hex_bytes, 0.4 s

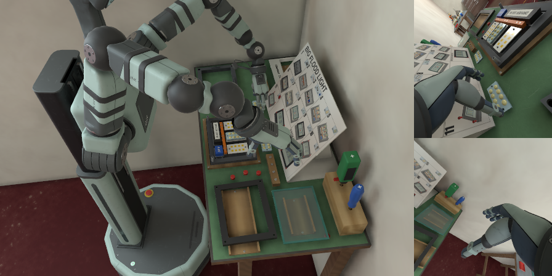R 94 645 479, 0 100 0, 100 0 -10, 81, tips 13 -10 103, 18 89 104, 3 90 105, -11 90 102. L 123 1045 1041, 0 100 -2, -17 2 98, 80, tips 13 7 104, 20 -86 105, 5 -86 105, -8 -34 55. Base. Camera 1869, -6 77 64, 100 8 0

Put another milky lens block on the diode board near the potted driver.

8008008008008008000008008008008008008008008008008008008007CB85388B7F77FA8DD025800800800800800800800800800800800800800800800
